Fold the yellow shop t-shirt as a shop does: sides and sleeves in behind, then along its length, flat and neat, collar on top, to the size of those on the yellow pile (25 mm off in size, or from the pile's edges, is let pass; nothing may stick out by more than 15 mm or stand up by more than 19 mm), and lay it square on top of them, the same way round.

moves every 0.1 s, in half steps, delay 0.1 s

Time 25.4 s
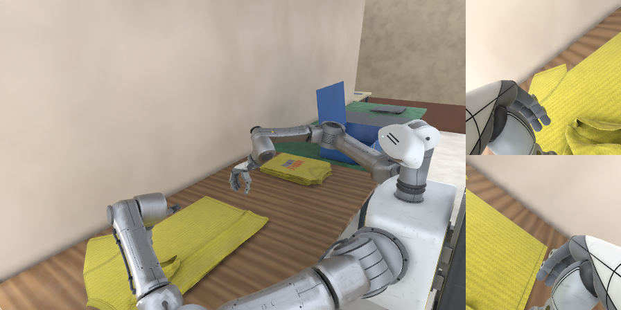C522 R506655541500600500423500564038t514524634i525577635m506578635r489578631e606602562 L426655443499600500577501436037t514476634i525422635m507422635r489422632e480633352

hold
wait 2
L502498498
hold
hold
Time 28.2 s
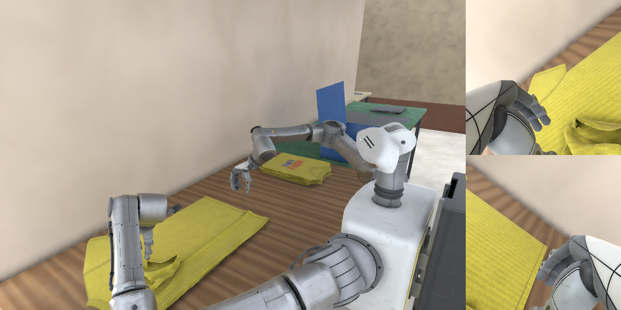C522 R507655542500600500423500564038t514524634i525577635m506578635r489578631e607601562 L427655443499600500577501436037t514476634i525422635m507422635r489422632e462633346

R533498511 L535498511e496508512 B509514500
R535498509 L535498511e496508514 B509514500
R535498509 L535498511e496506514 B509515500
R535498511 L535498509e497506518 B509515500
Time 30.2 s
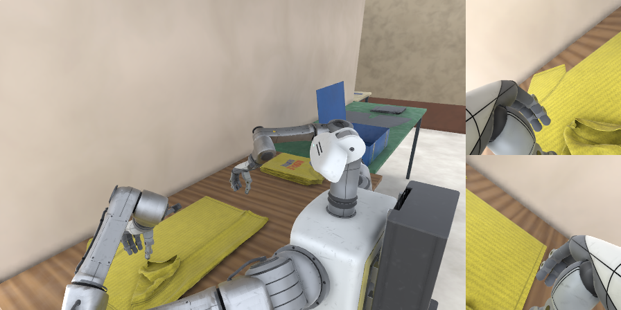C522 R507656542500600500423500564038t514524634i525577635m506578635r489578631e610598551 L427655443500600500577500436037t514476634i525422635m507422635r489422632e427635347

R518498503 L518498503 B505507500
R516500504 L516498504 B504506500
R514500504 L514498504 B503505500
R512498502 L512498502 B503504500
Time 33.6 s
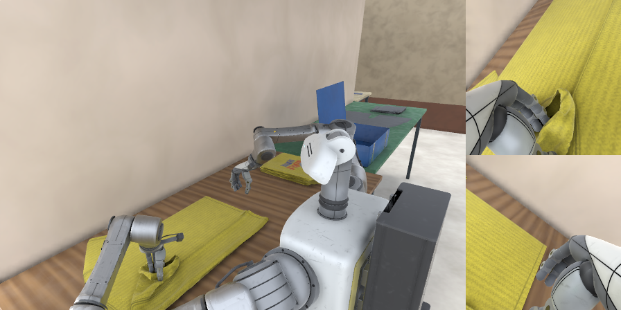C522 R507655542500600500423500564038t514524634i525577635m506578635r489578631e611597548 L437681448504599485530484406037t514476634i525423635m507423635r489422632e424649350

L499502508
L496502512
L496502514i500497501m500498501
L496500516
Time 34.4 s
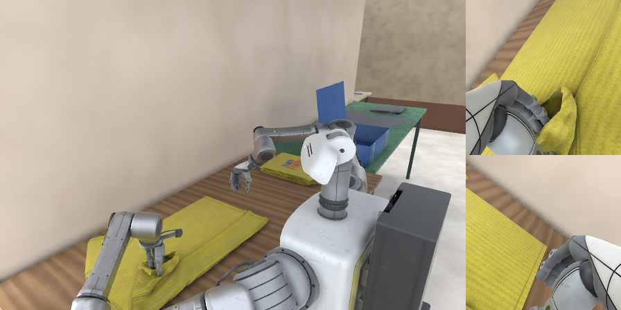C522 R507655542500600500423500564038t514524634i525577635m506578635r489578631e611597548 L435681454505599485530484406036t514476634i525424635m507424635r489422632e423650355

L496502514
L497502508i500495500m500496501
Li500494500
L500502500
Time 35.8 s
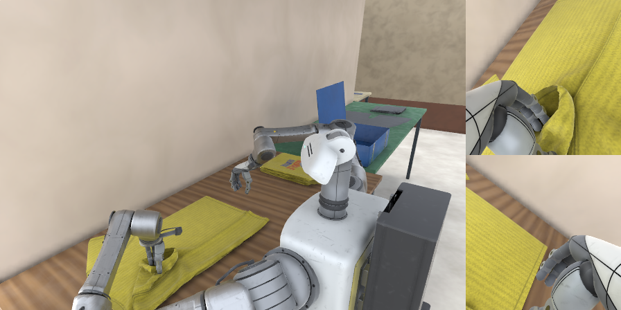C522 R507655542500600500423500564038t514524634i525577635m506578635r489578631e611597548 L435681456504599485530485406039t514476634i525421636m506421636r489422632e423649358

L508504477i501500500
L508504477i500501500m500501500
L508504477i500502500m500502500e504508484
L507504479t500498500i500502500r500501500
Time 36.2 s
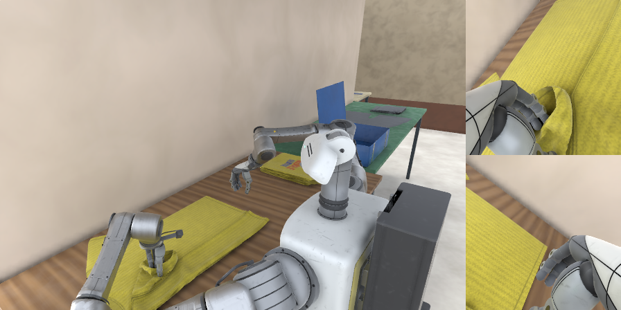C522 R507655542500600500423500564038t514524634i525577635m506578635r489578631e611597548 L436680452504599486530485406041t514476634i525419636m507419636r489422632e423649354

L507504481t500493499i499505499m500503499r500504500
L505504481t501490498i499507498m500504498
L504502484t500493499i499505499m500503499r500504500
L503502490t500499500i500502500m500501500
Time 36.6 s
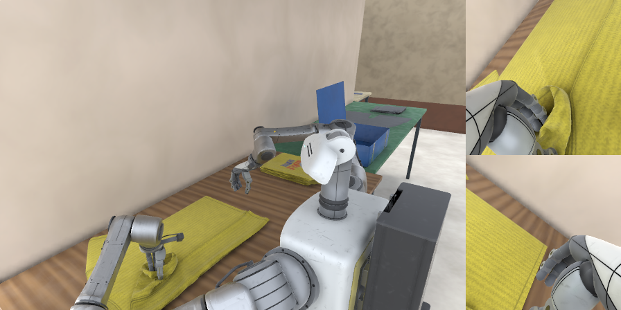C522 R507655542500600500423500564038t514524634i525577635m506578635r489578631e611597548 L437681448504599485530485406031t515470633i525424635m507423635r489425632e424650350

L503498494t499503501r500502500
L503494496r500502500
L503482496
L500468498
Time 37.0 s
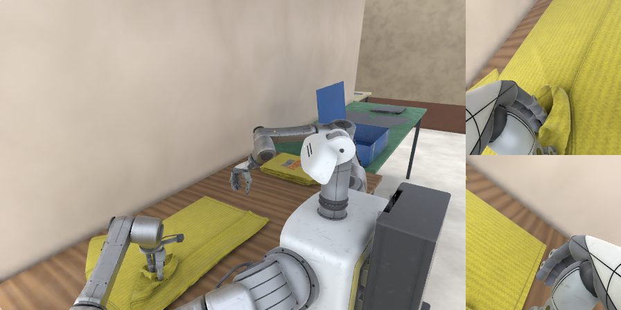C522 R507655542500600500423500564038t514524634i525577635m506578635r489578631e611597548 L437680447504599485530484406029t515470634i525425635m507424635r489428632e424649349

L500452498t499504501i500499501m500501501r500498500
L502440498t499506501i500497501m500499501r500493500
L502434500t499505500i500497500
L500438500
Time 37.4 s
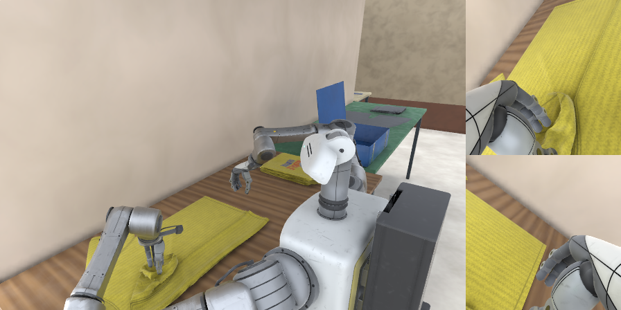C522 R507655542500600500423500564038t514524634i525577635m506578635r489578631e611597548 L438671447504599485530484406033t515473634i525424636m507424635r489426632e422644351

L500452498m500499500
L500466498e496490512
L500480498
L502492498
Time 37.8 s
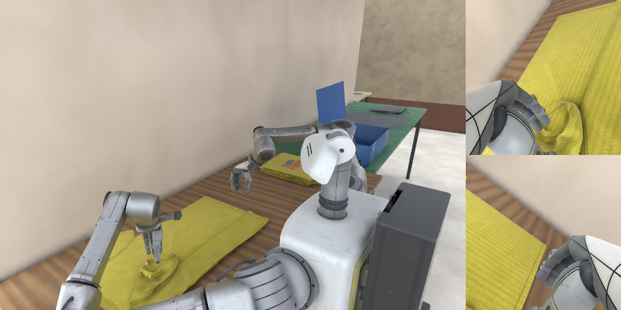C522 R507655542500600500423500564038t514524634i525577635m506578635r489578631e611597548 L437661447504599485530484406037t514476634i525422635m507423636r489422632e420638354

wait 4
L500500498
L498500498
hold
hold
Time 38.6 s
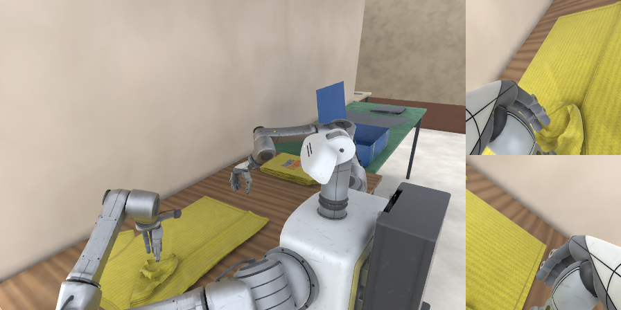C522 R507655542500600500423500564038t514524634i525577635m506578635r489578631e611597548 L437660447505599485530484406037t514476634i525422635m507422636r489422632e420638354

L500500500502494500500m500501500r500501500
L500500502502488500500t501496500i500504500m500505500r500505500
L499502506502480502500t501493500i500507500m500508500r500508500
L497502508501474504500t502490500i500510500m500510499r500507500
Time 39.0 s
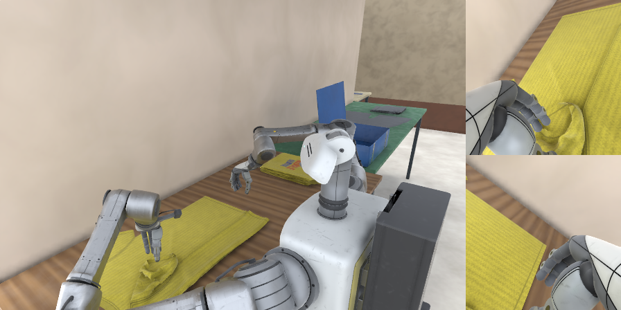C522 R507655542500600500423500564038t514524634i525577635m506578635r489578631e611597548 L437660447505599486532485407037t514476634i525422635m507423636r489423632e420638354

L497502510501470504500t501492500i500505500m500506499r500506500
L499502510501468504500t500497500i500505500m500505500r500505500
L499502510501468504500t500498500i500504500
L497502510502468502500t500498499i500503499m500501500
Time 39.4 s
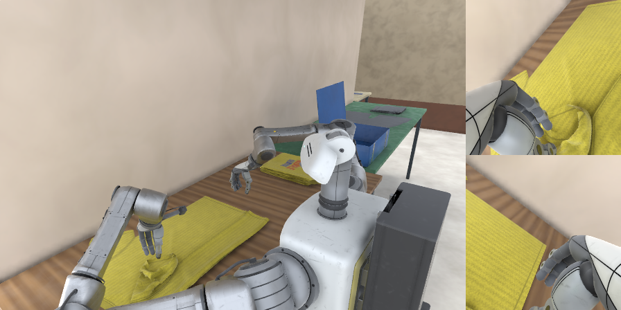C522 R507655542500600500423500564038t514524634i525577635m506578635r489578631e611597548 L436661450505599488553487416017t516466634i525432635m507433635r489432632e420637358

L497502510502466502500t501486496i499508497m500504498
L499504510501466504500t500499500i500500501m499500500e497490532
L498502512503468505500t500497499i500501500m500501500e494476523
L497502510503468505500t500490497i499506498m500503499e496466526
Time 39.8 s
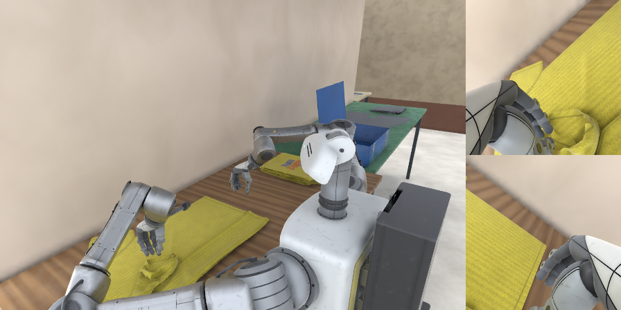C522 R507655542500600500423500564038t514524634i525577635m506578635r489578631e611597548 L435662452506599490573489432004t517458632i524438634m506437634r489434632e419636363

L497502510501468504500t499503501i501500500m500499500e494464525
L497502510501468504500t499507503i501496502m500498501e497466532
L497502510501468504500e499468534
L499502510501466504500t499504501e499466536
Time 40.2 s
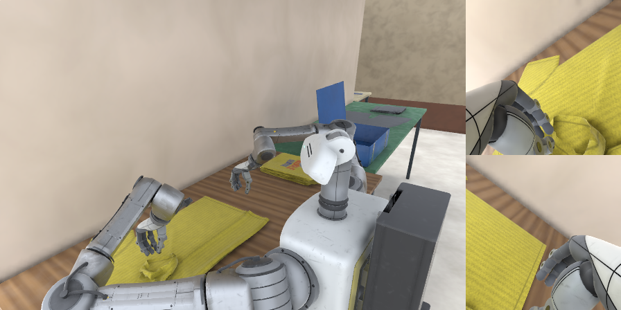C522 R507655542500600500423500564038t514524634i525577635m506578635r489578631e611597548 L434663455505600493587492452007t517460633i525437635m506436635r489434632e418628368

L499502510502466502500e501466536
L499502510502468502500e503470537
L497504510501468504500e503472537
L497504508501468504500e503472537
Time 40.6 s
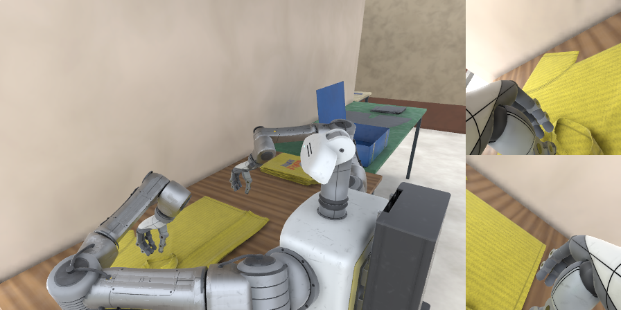C522 R507655542500600500423500564038t514524634i525577635m506578635r489578631e611597548 L434664458505600496597494475013t516464634i525435636m506435635r489434632e418621376

L499502510501468504500e507472537
L499502510501468504500e507472537
L497502510501466504500e508472540
L497502510502468502500e509478538
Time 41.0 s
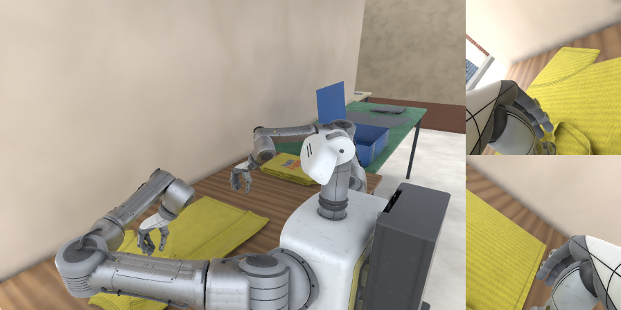C522 R507656542500600500423500564038t514524634i525577635m506578635r489578631e611597548 L433665460503600498600497499013t516464634i525435636m506435635r489434632e419615383

L497502510502470502500e509478536
L499504508502472502500e509480534
L499502506501476504500e508484527
L500502502502484502500e507484519
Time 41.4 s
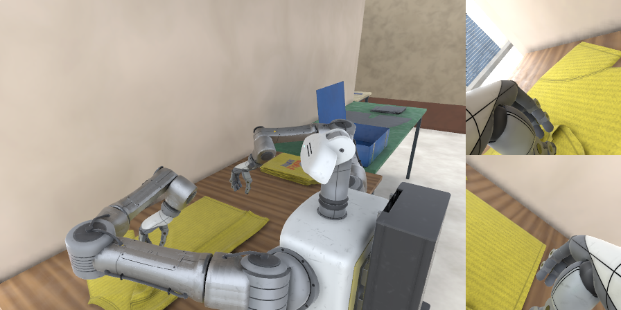C522 R507656542500600500423500564038t514524634i525577635m506578635r489578631e611597548 L432666463501600499597499522013t516464634i525435636m506435635r489434632e421610391

L500518500e504490511
L498534498500498500500e503496509
L498544498e503494509
L500544498e504490511
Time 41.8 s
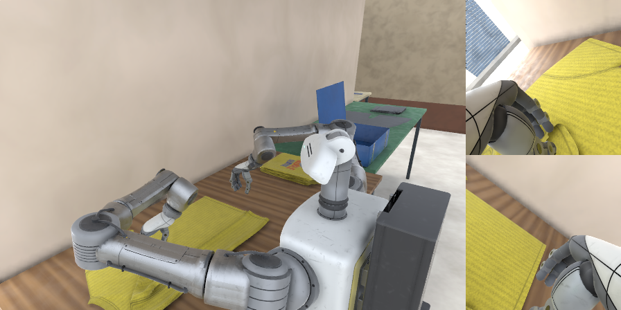C522 R507655542500600500423500564038t514524634i525577635m506578635r489578631e611597548 L432670463500600500595500530013t516464634i525435636m506435635r489434632e422607394

L502538498e504490511
L503530496e504490511
L501520496e503490507
L500514498e503492507
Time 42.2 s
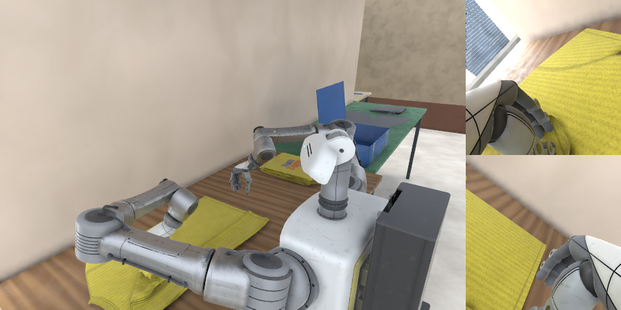C522 R507655542500600500423500564038t514524634i525577635m506578635r489578631e611597548 L432679464500600499595500530013t516464634i525435636m506435635r489434632e423605396

L500508498e503496507
hold
hold
hold
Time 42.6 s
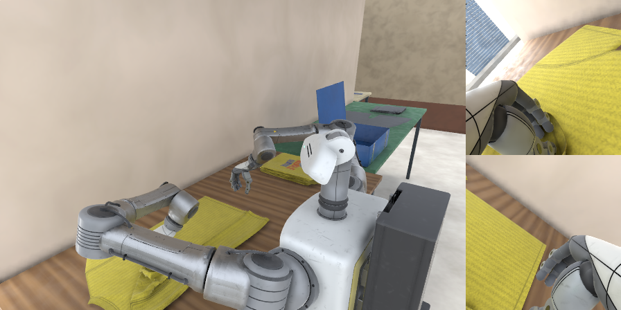C522 R507656542500600500423500564038t514524634i525577635m506578635r489578631e611597548 L432681464500600500596500530013t516464634i525435636m506435635r489434632e424603397

hold
L498496498t500501500i500499500m500499500r500499500
L498494498t499504500i500495500m500495500r500495500
Lt499508500i500492500m500492500r500492500
L498498498t498510500i500490500m500490500r500490500
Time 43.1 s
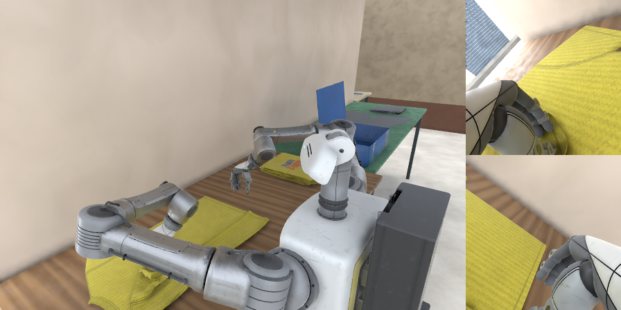C522 R507655542500600500423500564038t514524634i525577635m506578635r489578631e611597548 L432681464500600500596500530018t516467634i525432636m506432635r489431632e424603397

Lt498511500i500489500m500489500r500489500
L498498498t498511500i500489500m500489500r500489500
Lt498511500i500489500m500489500r500489500
L498498500t498511500i500489500m500489500r500489500
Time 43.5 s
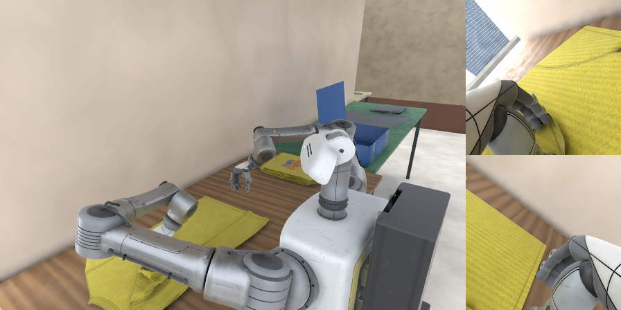C522 R507656542500600500423500564038t514524634i525577635m506578635r489578631e611597548 L431681464500600500596500530045t514480634i525418636m506418635r489417632e423603396

Lt498511500i500489500m500489500r500489500
Lt498511500i500489500m500489500r500489500
L498498498t498511499i500489499m500489500r500489500
Lt498511499i500489499m500489500r500489499
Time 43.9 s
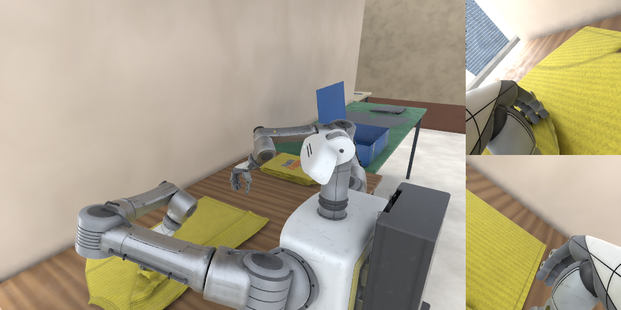C522 R507656542500600500423500564038t514524634i525577635m506578635r489578631e611597548 L431680464500600500596500530070t512492634i525406636m506406635r489405632e424603397

L498500498t498511500i500489500m500489500r500490499
L498500498t498511499i500490500m500489500r500490500
Li499496501m500492500r500493500
L498498498i500497499r500495500
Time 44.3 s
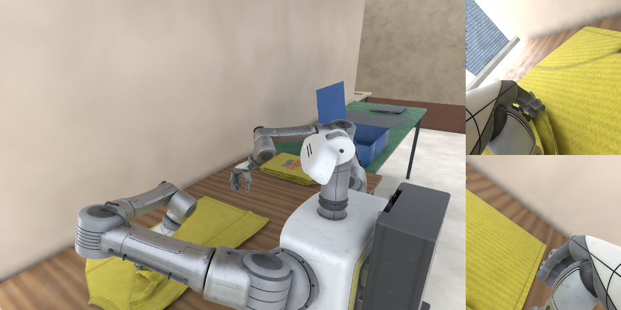C522 R507655542500600500423500564038t514524634i525577635m506578635r489578631e611597548 L430681464500600500596500530101t509507634i525390635m507390636r489390631e423603396

Lr500498500
L498498498t500501500
L498498500
hold
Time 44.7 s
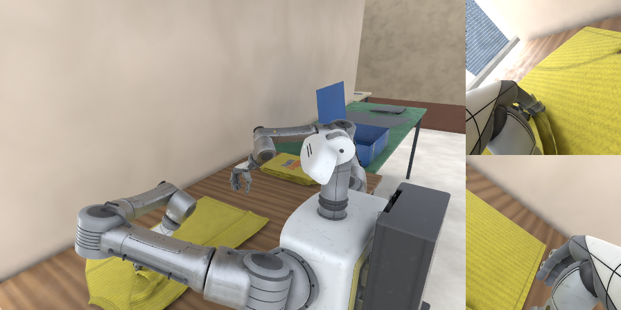C522 R507655542500600500423500564038t514524634i525577635m506578635r489578631e611597548 L430681464500600500596500530103t509510633i525392636m507388636r489386631e423603396

hold
L498498498
hold
hold
L498500498
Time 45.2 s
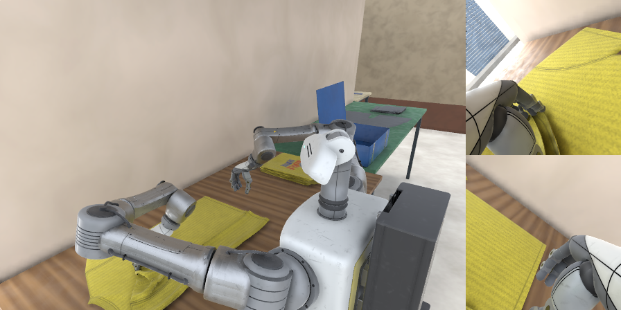C522 R507655542500600500423500564038t514524634i525577635m506578635r489578631e611597548 L430680464500600500596500530104t509510633i525393636m507388636r489386631e423603396

hold
L498498498
L498498498
hold
L498498500
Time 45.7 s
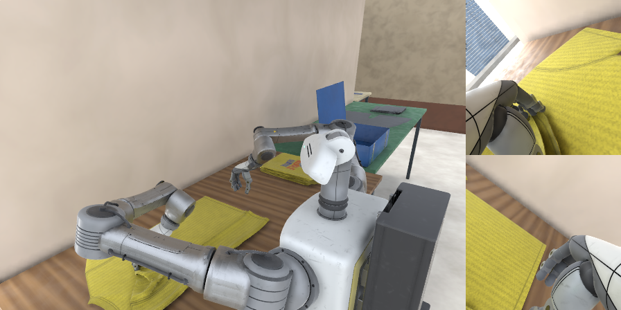C522 R507655542500600500423500564038t514524634i525577635m506578635r489578631e611597548 L429681464500600500596500530104t509510633i525393636m507388636r489386631e423603396

L498498500
hold
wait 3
L497498504t500497501i500498499m500503500r500504500
L496494512t501495501i500500499m500505500r500505500
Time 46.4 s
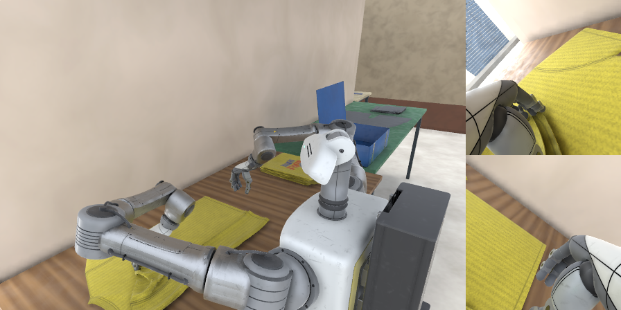C522 R507655542500600500423500564038t514524634i525577635m506578635r489578631e611597548 L429680465500600500596500530104t509510633i525393636m507388636r489386631e423603396

L497492520i500499499r500505500
L497490522
L497488522
L497484522
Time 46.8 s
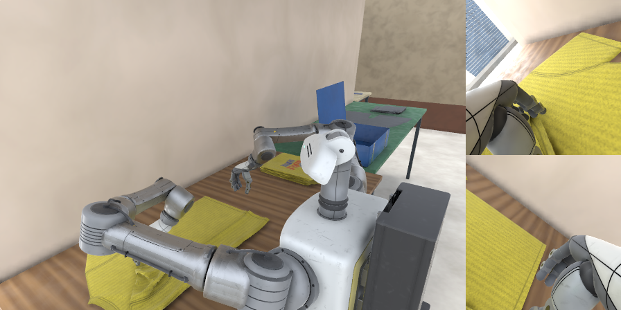C522 R507656542500600500423500564038t514524634i525577635m506578635r489578631e611597548 L428679469500600499595500530094t509505634i524397637m507392636r489392631e424603399

L494480523t500494501m500502500r500503500
L493474521t500480502i500502500m500506500
L491468519t500501499i500494498m500500499r500499500
L490460515i500494498m500498500
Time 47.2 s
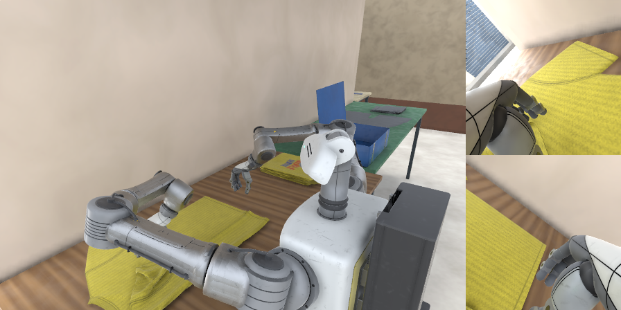C522 R507656542500600500423500564038t514524634i525577635m506578635r489578631e611597548 L426674475500600499595500530079t511494636i524400638m507396636r489395631e426601403

L491450509t498512498i501492497
L491446505502502500500i501495498
L492460501502512500500i501495498
L488476496500524500500i500495498
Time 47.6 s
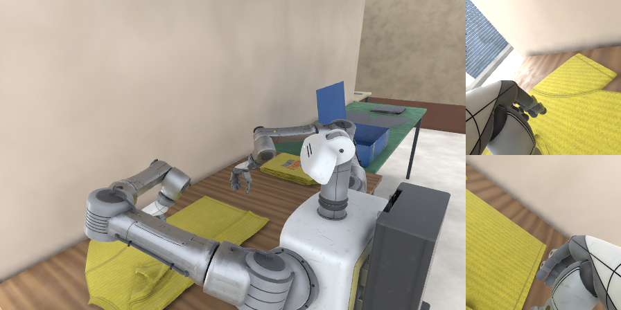C522 R507655542500600500423500564038t514524634i525577635m506578635r489578631e611597548 L424665477500600500596500528094t509505634i525397637m507393636r489392631e427596403

L487486494500530500500t500491501i500495499m500502500
L489488494500530500500t500480502i500501500m500506500
L489486492500530500500t500501500i500494498m500499500
L487486494500530500500i500497498
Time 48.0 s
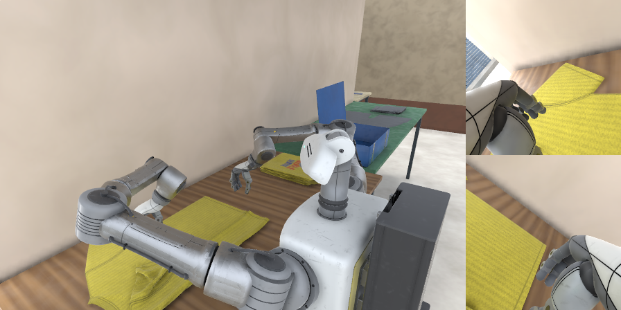C522 R507655542500600500423500564038t514524634i525577635m506578635r489578631e611597548 L422662477500600500600500507080t511493635i524398638m507396636r489392631e426593397

L487486494502530500500
L487486492502530500500m500499500
L489486492500530500500i501495498
L489486494500530500500
